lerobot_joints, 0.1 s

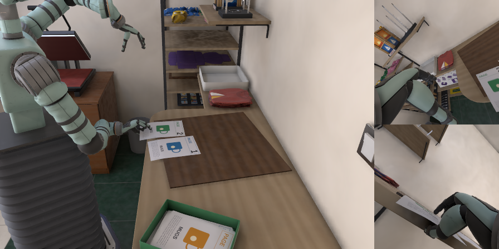R joints 23 7 -67 74 73 121 -106, 443 -90 1, 74 -33 -59, 43 -44 79, 18, tips 13 18 104, 13 61 105, 6 37 63. L joints 115 49 -86 109 106 -92 114, 466 40 365, 0 0 -100, -100 0 0, 81, tips 13 10 103, 18 -89 104, 3 -90 105. Torso joints 345. Base. Camera -56 -1208 722, 47 73 -49, 84 -54 0
{"right_j1.pos": 23.3, "right_j2.pos": 7.3, "right_j3.pos": -66.8, "right_j4.pos": 73.7, "right_j5.pos": 72.6, "right_j6.pos": 121.3, "right_j7.pos": -106.1, "right_grip.pos": 23, "right_thumb_x.pos": 12.5, "right_thumb_y.pos": 18.2, "right_thumb_z.pos": 104.2, "right_index_x.pos": 12.8, "right_index_y.pos": 61.4, "right_index_z.pos": 105.1, "right_middle_x.pos": 5.5, "right_middle_y.pos": 36.8, "right_middle_z.pos": 62.5, "left_j1.pos": 114.5, "left_j2.pos": 49.4, "left_j3.pos": -85.8, "left_j4.pos": 108.9, "left_j5.pos": 106.5, "left_j6.pos": -92.3, "left_j7.pos": 114.4, "left_grip.pos": 100, "left_thumb_x.pos": 12.7, "left_thumb_y.pos": 10.3, "left_thumb_z.pos": 103.3, "left_index_x.pos": 17.8, "left_index_y.pos": -89.0, "left_index_z.pos": 104.3, "left_middle_x.pos": 3.4, "left_middle_y.pos": -89.5, "left_middle_z.pos": 105.2, "t1.pos": 344.6, "forward.pos": 0.0, "left.pos": 0.0, "turn_left.pos": 0.0}

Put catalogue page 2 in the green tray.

{"right_j1.pos": 22.6, "right_j2.pos": 6.2, "right_j3.pos": -65.0, "right_j4.pos": 75.2, "right_j5.pos": 70.3, "right_j6.pos": 122.6, "right_j7.pos": -109.4, "right_grip.pos": 16, "right_thumb_x.pos": 12.5, "right_thumb_y.pos": 22.1, "right_thumb_z.pos": 104.2, "right_index_x.pos": 12.8, "right_index_y.pos": 57.5, "right_index_z.pos": 105.1, "right_middle_x.pos": 5.5, "right_middle_y.pos": 36.8, "right_middle_z.pos": 62.1, "left_j1.pos": 114.6, "left_j2.pos": 49.4, "left_j3.pos": -85.8, "left_j4.pos": 109.0, "left_j5.pos": 106.5, "left_j6.pos": -92.4, "left_j7.pos": 114.5, "left_grip.pos": 100, "left_thumb_x.pos": 12.7, "left_thumb_y.pos": 10.3, "left_thumb_z.pos": 103.3, "left_index_x.pos": 17.8, "left_index_y.pos": -89.0, "left_index_z.pos": 104.3, "left_middle_x.pos": 3.4, "left_middle_y.pos": -89.5, "left_middle_z.pos": 105.2, "t1.pos": 344.6, "forward.pos": 0.0, "left.pos": 0.0, "turn_left.pos": 0.0}
